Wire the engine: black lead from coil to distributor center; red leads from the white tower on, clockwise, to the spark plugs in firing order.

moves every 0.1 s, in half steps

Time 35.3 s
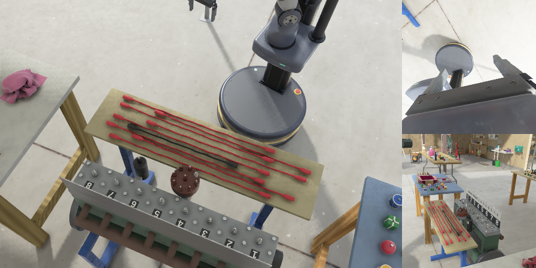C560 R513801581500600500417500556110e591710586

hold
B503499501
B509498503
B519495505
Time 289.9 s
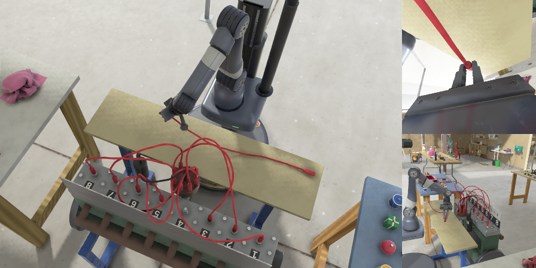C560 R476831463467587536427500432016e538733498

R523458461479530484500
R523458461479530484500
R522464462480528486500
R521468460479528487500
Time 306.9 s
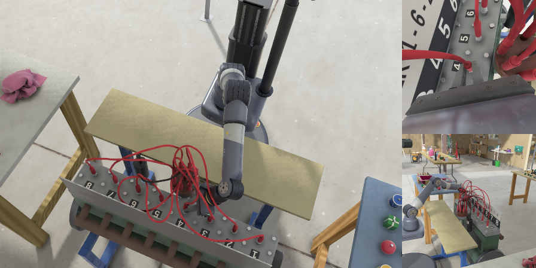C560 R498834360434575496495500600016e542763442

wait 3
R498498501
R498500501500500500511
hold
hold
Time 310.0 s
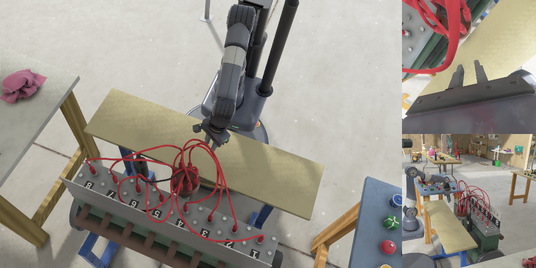C560 R518816416485598486437501578027e545732501

R407500563495476507500
R407500563495476507500
R406498562493476508500
R406498562493476508500
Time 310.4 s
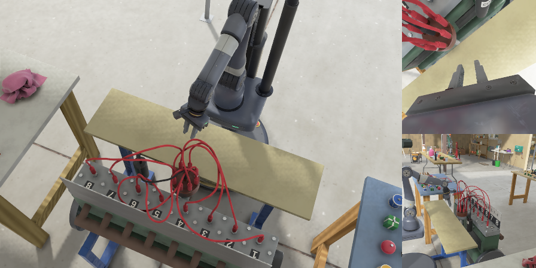C560 R500816428483596480425501567027e547732511

R409498562494478506500
R408496561494478506533
R406498562492476507500
R408500561492476507500
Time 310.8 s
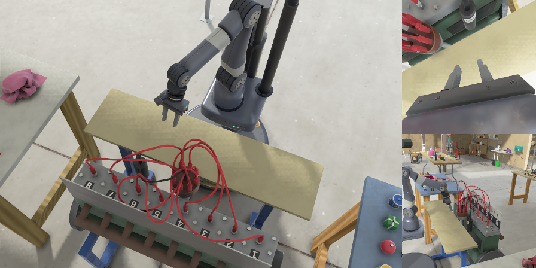C560 R478815443483594470414501550045e549732512

R408502561493476504500
R409502558493478504500
R415508557493478504500
R425512550493480504500
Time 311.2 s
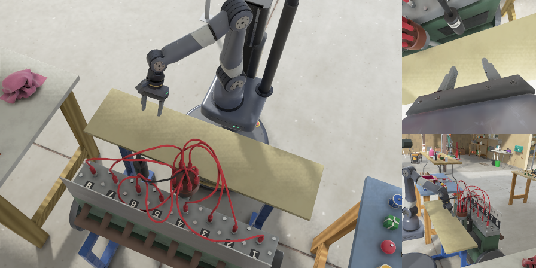C560 R459816456487592462406501535060e541732508

R445512537495486503500
R466508522498492504500
R484504509499496503500
hold
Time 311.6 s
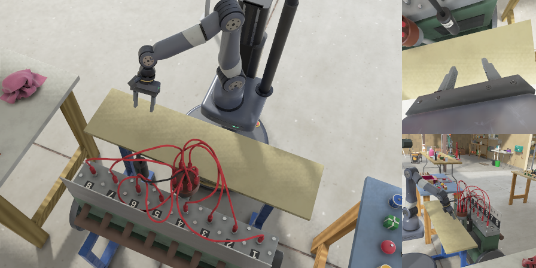C560 R453818460488590459404500530060e535733506

hold
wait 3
R502500499
hold
hold
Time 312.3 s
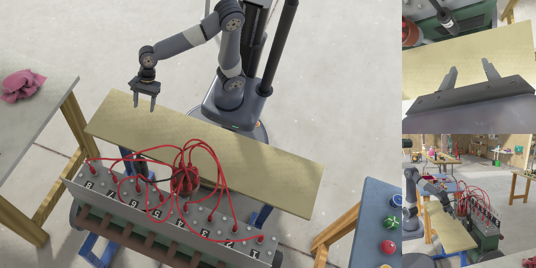C560 R453818460487591459405500530060e535733506

hold
hold
hold
hold
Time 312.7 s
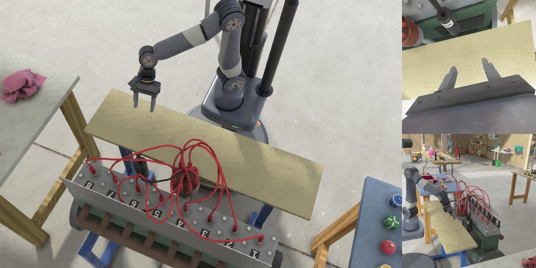C560 R453818460487591460405500530060e535733506

hold
hold
hold
hold
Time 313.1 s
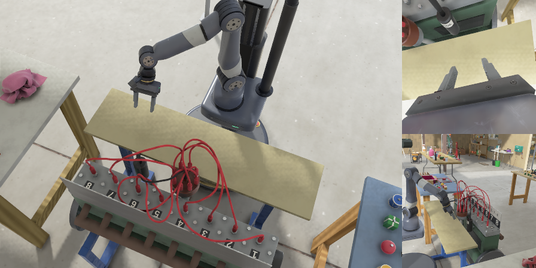C560 R453818460487591459405500530060e535733506

done
